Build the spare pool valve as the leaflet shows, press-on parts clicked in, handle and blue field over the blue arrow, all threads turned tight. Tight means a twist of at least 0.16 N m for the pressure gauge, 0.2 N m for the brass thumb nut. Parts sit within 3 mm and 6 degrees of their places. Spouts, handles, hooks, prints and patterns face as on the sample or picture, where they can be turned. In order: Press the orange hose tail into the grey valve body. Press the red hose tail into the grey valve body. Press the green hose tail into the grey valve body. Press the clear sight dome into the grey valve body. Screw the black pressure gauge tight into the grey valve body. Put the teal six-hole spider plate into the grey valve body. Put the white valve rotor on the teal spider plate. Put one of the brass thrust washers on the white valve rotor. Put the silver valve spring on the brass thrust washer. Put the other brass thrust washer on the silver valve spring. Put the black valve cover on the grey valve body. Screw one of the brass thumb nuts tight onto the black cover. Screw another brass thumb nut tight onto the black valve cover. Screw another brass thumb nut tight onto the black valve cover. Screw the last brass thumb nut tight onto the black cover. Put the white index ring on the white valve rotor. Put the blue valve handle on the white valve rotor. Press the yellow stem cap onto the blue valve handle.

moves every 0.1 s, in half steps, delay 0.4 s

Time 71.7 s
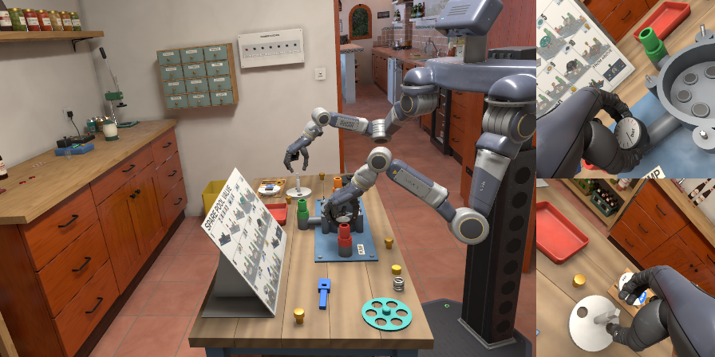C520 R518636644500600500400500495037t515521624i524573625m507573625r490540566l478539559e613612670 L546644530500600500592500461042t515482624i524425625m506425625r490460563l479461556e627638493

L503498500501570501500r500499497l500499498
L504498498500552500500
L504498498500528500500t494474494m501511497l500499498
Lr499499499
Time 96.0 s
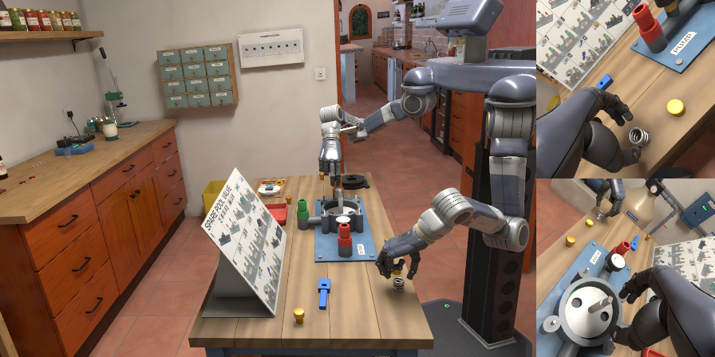C520 R545624575497600499476498403041t515519625i524575626m506575625r490540566l479539560e588606660 L571654468499600500593501463037t515479624i524427626m506427626r490460566l478461559e651643489

R451526609500548500500e549514514
R452524610500548500500e539512511
R451524612499548499500e529508507
R451524612499548499500e520504505
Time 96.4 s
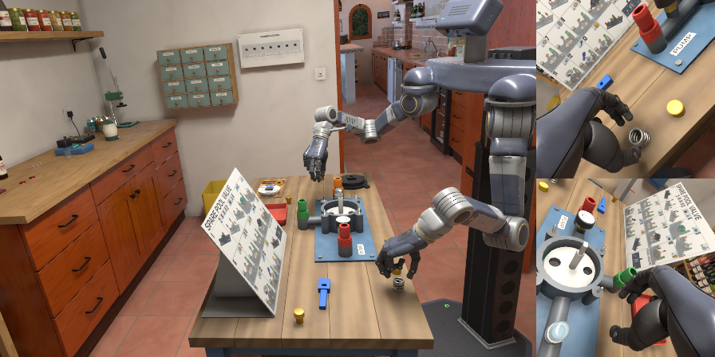C520 R533630601497600498443496418041t515519625i524575626m506575625r490540566l479539560e603611667 L571654469499600500593501463037t515479624i524427626m506427626r490460566l478461559e651643489

R450524610499548499500e511500502
R451524609499550499500e503498503
R451524609501548499500e495494503
R450524610501548499500e486492501
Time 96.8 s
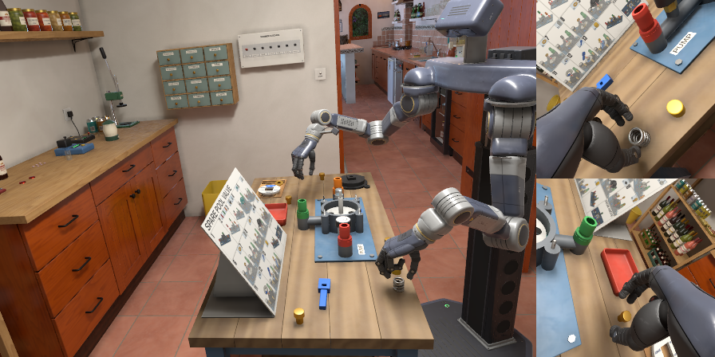C520 R522636625498600497417497444041t515519625i524575626m506575625r490540566l479539560e611613669 L571654469499600500593501463037t515479624i524427626m506427626r490460566l478461559e650643489

R450524610499548499500e479488500
R451524609499548499500e470484500
R452528605501544499500e464482498
R454540596501536499500e460484491
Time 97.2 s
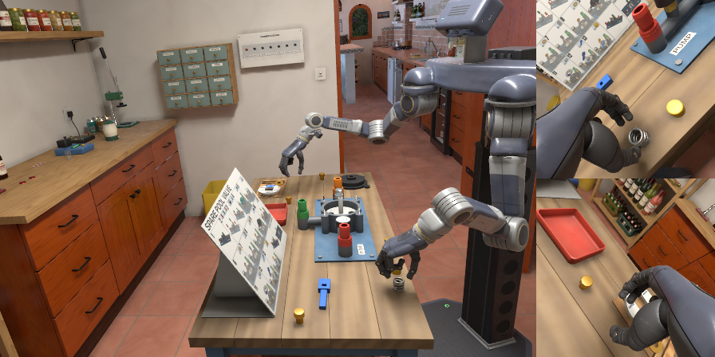C520 R510642650499600497403498478041t515519625i524575626m506575625r490540566l479539560e610612669 L571654469499600500593501463037t515479624i524427626m506427626r490460566l478461559e650643489

R464546573500524500500e465492488
R481548539501512501500e478504486
R494536513e490506491
R499514501e496504496
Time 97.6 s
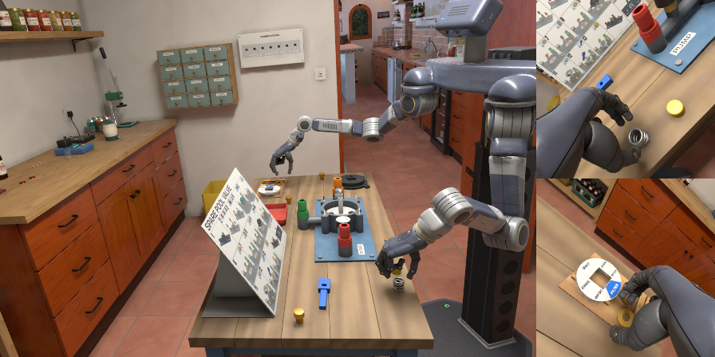C520 R500649673500600496401501510041t515519625i524575626m506575625r490540566l479539560e603608669 L571654469499600500593501463037t515479624i524427626m506427626r490460566l478461559e650643489

R500500497501500501500
R501498496
hold
Rt500499500i500502500m500499500
